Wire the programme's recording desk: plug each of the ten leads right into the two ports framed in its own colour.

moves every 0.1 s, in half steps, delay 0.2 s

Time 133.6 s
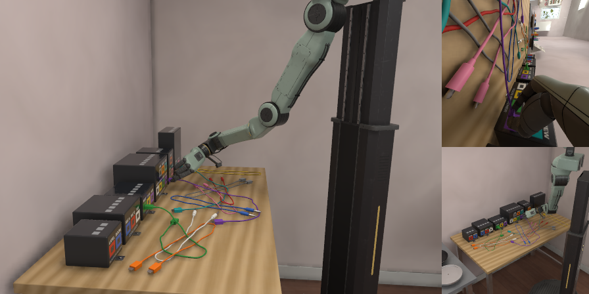C511 R449616649419559504492496400005t520539648i522572649m508554576r486552567e551541627

hold
R499498501
hold
R499500501
R497502500t504528489i504474489
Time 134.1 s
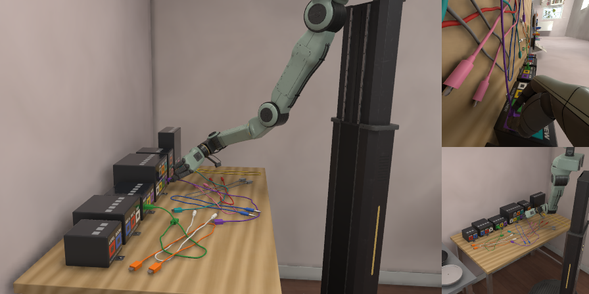C511 R448616649419559505492497400005t520539648i522571649m508554576r486552567e551541626

hold
R497500500
hold
R496500501
R494500500
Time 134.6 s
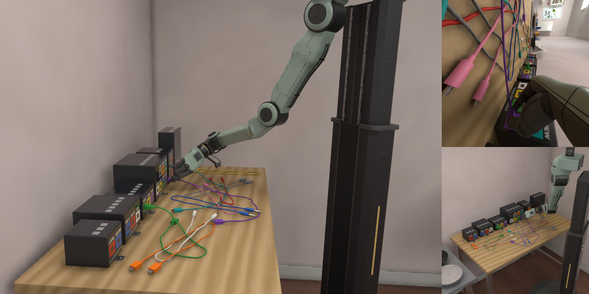C511 R448616649419559505492497400005t520539648i522571649m508554576r486552567e551541627

hold
hold
hold
hold
hold
